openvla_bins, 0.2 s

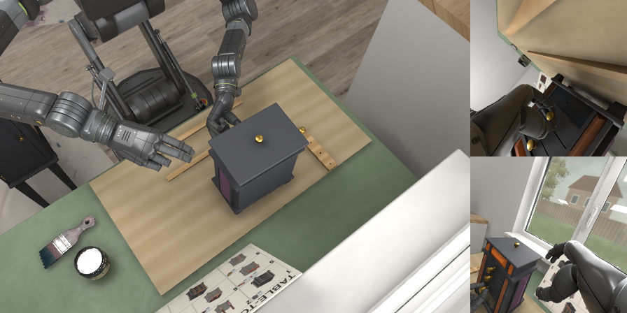R -125 -10 887, 60 33 73, 71 20 -67, 60, tips 15 9 125, 24 84 125, 7 84 126, -10 40 66, -22 39 59. L 5 -33 1114, 55 76 -35, 79 -61 -8, 11, tips 14 -32 124, 24 -57 126, 6 -58 125, -10 -43 56, -21 -41 52. Base. Camera 1887, 1 -43 -90

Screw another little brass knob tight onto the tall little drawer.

128 128 128 128 128 128 160 128 128 128 128 128 128 128 128 128 128 128 128 128 128 128 130 131 126 127 128 126 0 128 128 128 128 128 128 128 128 128 128 128 128 128 128 128 128 128 128
